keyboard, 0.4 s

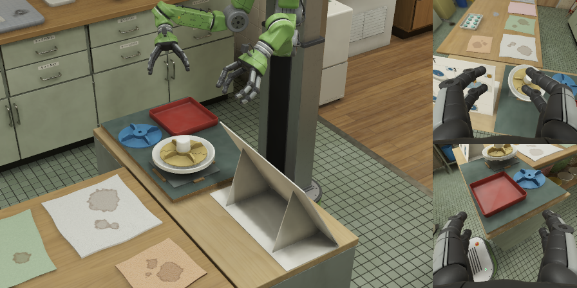R -192 1214 2375, 11 59 -80, -99 5 -10, 126, tips 18 -74 147, 18 74 147, -18 74 147, -18 -74 147. L 43 1022 1833, -60 63 -49, -65 -2 76, 68, tips 18 44 146, 18 -40 146, -18 -40 146, -18 40 146. Base. Camera 1353, 0 55 83, 100 0 0

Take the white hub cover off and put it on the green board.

L> a99 f34 w16 k2 q11 z4
